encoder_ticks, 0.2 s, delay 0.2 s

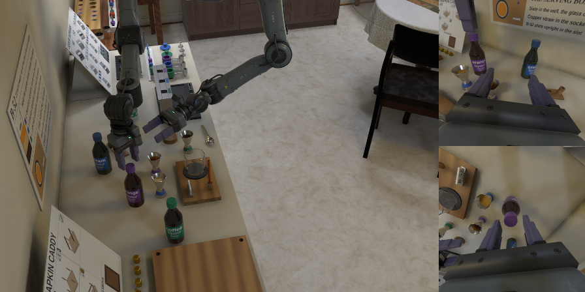R joints 40 -13 -14 48 23 -89 114, 620 -79 192, 0 0 -100, 88 -47 0, 46. L joints 9 19 -78 82 33 0 -159, 397 -79 136, 75 -62 -22, -65 -76 -8, 74. Torso joints 757. Base. Camera 1776 506 1251, -76 -18 -62, -22 98 -3
2503,1905,1889,2590,2305,1036,3349,46,2154,2268,1159,2978,2429,2053,235,74,757,0,0,2048

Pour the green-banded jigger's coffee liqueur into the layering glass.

2501,1911,1870,2632,2320,991,3344,46,2234,2507,1104,3147,2205,2070,304,74,757,0,0,2048
